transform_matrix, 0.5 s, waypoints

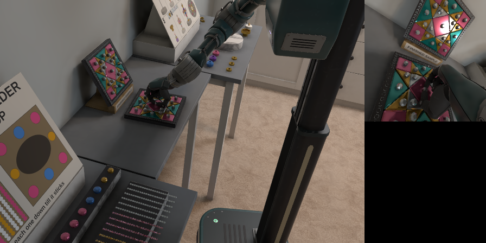R 421 -158 815, 4 -2 -100, 85 -52 4, 2, tips 17 34 106, 19 57 108, 7 45 64, -10 42 57, -21 41 52. Base. Camera 333 1042 1640, -1 -80 -60, -100 -5 8
matrix: 0.524 0.851 0.041 0.421 0.852 -0.523 -0.019 -0.158 0.005 0.044 -0.999 0.815; gripper: 0.002; thumb: 0.017 0.034 0.106; index: 0.019 0.057 0.108; middle: 0.007 0.045 0.064; ring: -0.010 0.042 0.057; little: -0.021 0.041 0.052
base: 0.000 0.000 0.000

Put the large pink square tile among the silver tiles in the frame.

matrix: 0.524 0.851 0.039 0.422 0.852 -0.524 -0.019 -0.158 0.004 0.044 -0.999 0.818; gripper: 0.008; thumb: 0.017 0.029 0.107; index: 0.019 0.062 0.108; middle: 0.007 0.045 0.065; ring: -0.010 0.043 0.057
